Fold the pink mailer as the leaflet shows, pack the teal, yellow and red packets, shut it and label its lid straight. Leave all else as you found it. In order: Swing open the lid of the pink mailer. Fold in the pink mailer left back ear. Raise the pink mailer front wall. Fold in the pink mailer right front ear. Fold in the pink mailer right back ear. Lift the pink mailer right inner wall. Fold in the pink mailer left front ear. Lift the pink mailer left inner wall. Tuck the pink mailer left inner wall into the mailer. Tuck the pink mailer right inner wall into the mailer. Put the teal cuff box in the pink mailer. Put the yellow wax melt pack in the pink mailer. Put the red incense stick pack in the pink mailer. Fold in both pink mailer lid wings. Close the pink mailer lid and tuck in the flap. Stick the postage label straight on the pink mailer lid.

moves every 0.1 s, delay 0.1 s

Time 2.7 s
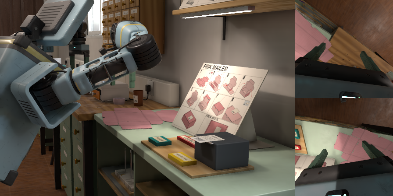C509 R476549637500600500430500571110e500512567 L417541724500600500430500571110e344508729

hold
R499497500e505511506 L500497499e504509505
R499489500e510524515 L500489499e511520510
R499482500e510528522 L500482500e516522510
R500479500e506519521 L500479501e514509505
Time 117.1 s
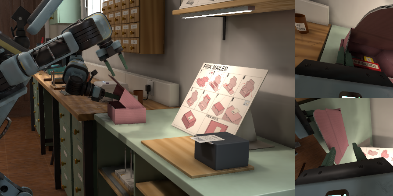C509 R470540677544589511586455522054e449498594 L467571706592530526528498404002e403524760

R487524496e502504496
R490530497
R495532498
R500531500
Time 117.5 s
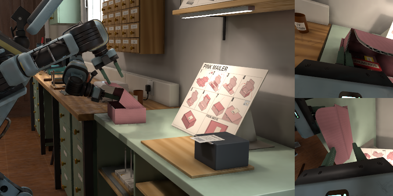C509 R466550676544589512586454522053e450501593 L467572706592530526528498404002e403525761

R503527501
R501513500
R497497499
R497487498
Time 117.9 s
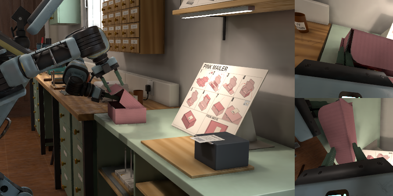C509 R466555676544589512586454522053e451504593 L467572706591531527529499404002e403525761

R498485499
R499490499
hold
hold
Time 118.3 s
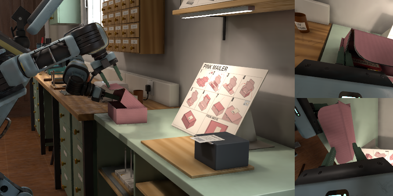C509 R466551676544589512586454522053e450502593 L467572706591532527529499404002e403525761

L500501500500499500512
hold
hold
L500500500500500500500
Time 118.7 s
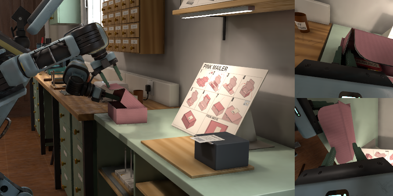C509 R466551676544589512586454522054e450502593 L467572706591532528530499405014e403525760

L499499500
L492495498501499499500
Re500500499 L483491495502499499503e503489493
L479492495500502502500e497484500
L479494499497506506504e486486514
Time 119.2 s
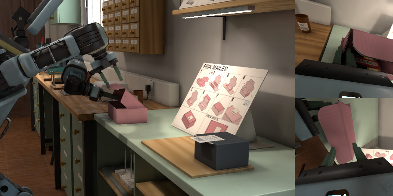C509 R466551676544589512586454522054e450502593 L462570705591531528530500405017e403521759

L481496509493509511500e470489531
L483497518490510516512e454485544
L490498527489508521500e447484542
L499498532489505525513e450482532
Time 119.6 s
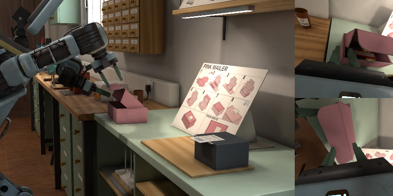C509 R466551676544589512586454522054e450502593 L455568710586550513518494402033e386515775

L508497531490502527500e465483518
L515498526490501527514e484487505
L526500519491501525500e505490493
L535502513492500523514e523497484
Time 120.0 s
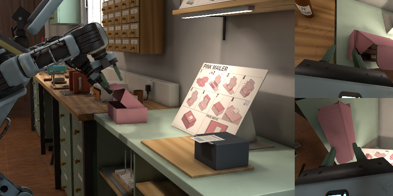C509 R466551676544589512586454522053e450502593 L459567722561579501519486403060e378509778

L540504508494500520500e533502478
L541506507495500518500
L541506505496500515509
L538509499497500511500
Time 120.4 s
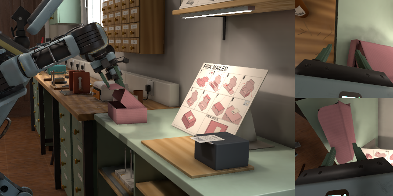C509 R466551676544589512586454522054e450502593 L476569726535593493524484404080e393512767

L536510489498500508507
L535512477498500507500
L532514468498500506500
L523514463497500504500
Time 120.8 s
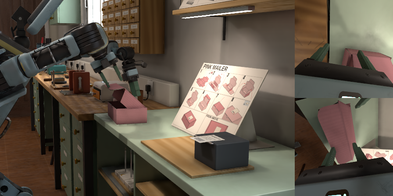C509 R466551676544589512586455522054e450502593 L492573719523597488525483405089e409519749

L515512463496500503500
L511512463494500503500
L509512465493500502500
L505510473494500502500
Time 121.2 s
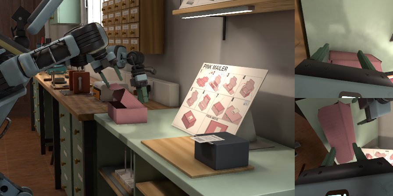C509 R466551676544589512586454522054e450502593 L498579703517597481526477406089e416525735

L499508483495500501500
L492505490
L488503495500500500500
L492501498
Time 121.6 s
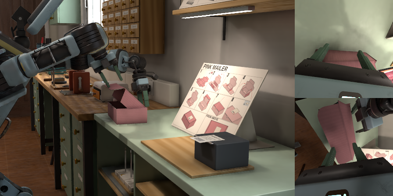C509 R466551676544589512586454522054e450502593 L497582696516596476526472408089e416526736

hold
hold
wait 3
L501500501
hold
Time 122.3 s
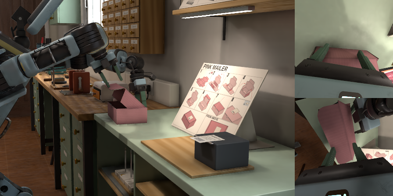C509 R466551676544589512586454522054e450502593 L496582696516596476526473407089e415526737

hold
R502506501500499500500
R504512501500498500500
R504515500
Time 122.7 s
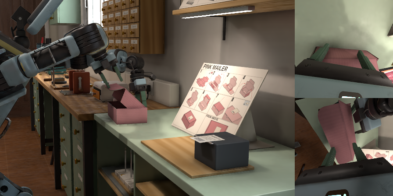C509 R466553676544589512586455523054e451503593 L496582696516596476526473407089e415526737

R504515500
R504516500
R505515501
R507514502
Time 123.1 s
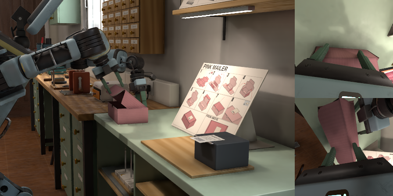C509 R467559676543589512586455524054e452506593 L496582696516596476526473407090e415526737

R509513503
R510513503
R509513502500500499496
R505514501
